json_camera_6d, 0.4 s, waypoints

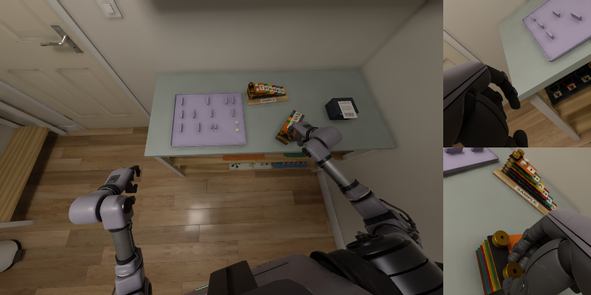R 368 -57 778, 0 37 93, -17 -92 36, 17, tips 15 30 124, 22 63 125, 5 62 124, -12 43 56, -28 41 50. L -359 142 629, 0 36 93, 15 92 -36, 15, tips 15 -25 109, 23 -67 109, 5 -43 74, -11 -40 66, -27 -38 59. Base. Head -17 69. Camera 784, 0 -36 -93
{"right": {"position": [0.368, -0.057, 0.778], "rotation": [-0.986, 0.155, -0.066, -0.168, -0.916, 0.365], "gripper": 0.017, "thumb": [0.015, 0.030, 0.124], "index": [0.022, 0.063, 0.125], "middle": [0.005, 0.062, 0.124], "ring": [-0.012, 0.043, 0.056], "little": [-0.028, 0.041, 0.050]}, "left": {"position": [-0.359, 0.142, 0.629], "rotation": [0.989, -0.136, 0.052, 0.146, 0.922, -0.359], "gripper": 0.015, "thumb": [0.015, -0.025, 0.109], "index": [0.023, -0.067, 0.109], "middle": [0.005, -0.043, 0.074], "ring": [-0.011, -0.040, 0.066], "little": [-0.027, -0.038, 0.059]}, "base": [0.000, 0.000, 0.000], "head": [-0.299, 1.201]}

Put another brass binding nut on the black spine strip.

{"right": {"position": [0.369, -0.059, 0.779], "rotation": [-0.680, -0.683, 0.266, 0.733, -0.635, 0.245], "gripper": 0.003, "thumb": [0.016, 0.041, 0.121], "index": [0.022, 0.057, 0.123], "middle": [0.005, 0.057, 0.123], "ring": [-0.012, 0.043, 0.056], "little": [-0.028, 0.041, 0.050]}, "left": {"position": [-0.360, 0.141, 0.629], "rotation": [0.989, -0.136, 0.053, 0.146, 0.922, -0.359], "gripper": 0.015, "thumb": [0.015, -0.025, 0.109], "index": [0.023, -0.067, 0.109], "middle": [0.005, -0.043, 0.074], "ring": [-0.011, -0.040, 0.066], "little": [-0.027, -0.037, 0.059]}, "base": [0.000, 0.000, 0.000], "head": [-0.296, 1.201]}
